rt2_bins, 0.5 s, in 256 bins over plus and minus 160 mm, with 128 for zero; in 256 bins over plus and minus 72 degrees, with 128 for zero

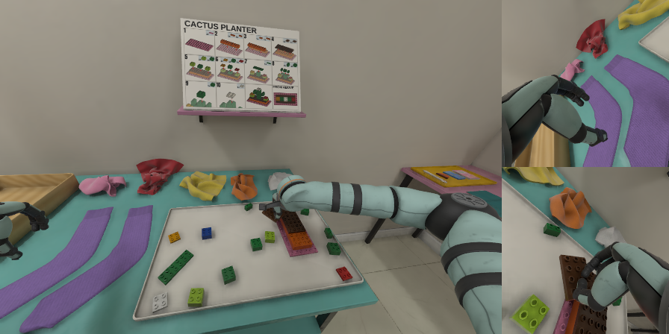R 591 -237 67, 1 0 -100, 97 -25 1, 0, tips 14 30 90, 16 47 92, 5 38 53. L 522 337 186, 0 0 -100, -100 -8 0, 53, tips 13 -6 104, 18 -72 106, 3 -72 105. Base. Head -15 18. Camera 208 -23 505, 83 -24 -51, -25 -97 6

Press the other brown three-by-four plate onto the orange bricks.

0 81 91 128 128 129 197 254 128 128 128 128 128 128 128 128 128 128 128 128 128 128 128 87 128 128 128 128 128 128 128 128 128 128 128 128 128 128
